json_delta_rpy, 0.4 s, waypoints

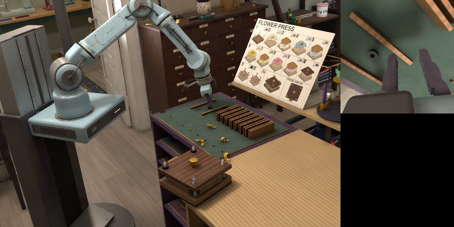R 555 316 67, 21 3 -98, 33 -94 4, 30. Base. Camera 1143 -1207 788, -42 80 -42, 90 42 -10

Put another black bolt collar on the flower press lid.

{"arm": {"position": {"x": -33.1, "y": 55.9, "z": -18.1}, "rotation": {"roll": 3.2, "pitch": -2.6, "yaw": -8.6}}, "base": {"forward": 0.1, "left": 0.0, "turn_left": 0.0}}
